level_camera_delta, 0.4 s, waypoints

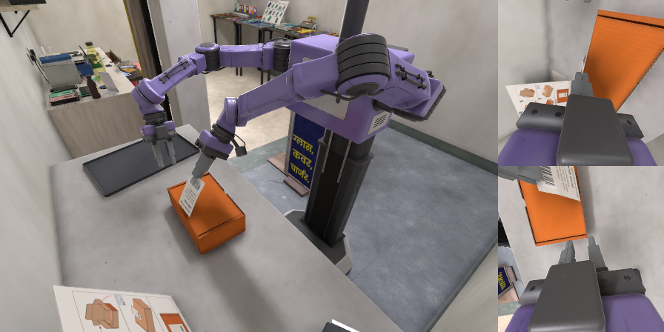R -263 488 627, 17 90 -40, -82 -9 -56, 28. L -150 474 553, -54 76 -37, 62 65 43, 0. Base. Camera 1465, 0 63 78, 100 0 0

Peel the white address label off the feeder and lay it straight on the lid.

R501500500 L496499501499501502500 B500500500
